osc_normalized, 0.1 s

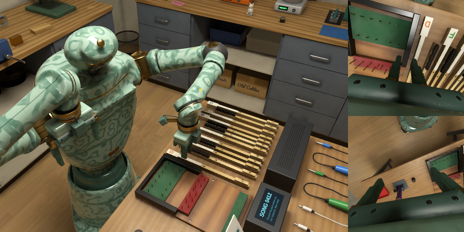R 345 -225 1106, 0 0 -100, 0 100 0, 110. L 478 92 910, 0 -1 -100, -18 98 -1, 23. Base. Camera 903 -477 1707, -49 57 -66, 77 64 -1

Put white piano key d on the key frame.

[0.000, 0.000, 0.000, 0.000, 0.000, 0.000, -1.00, -0.026, 0.062, -0.048, 0.000, 0.000, 0.000, 0.58, 0.000, 0.000, 0.000]
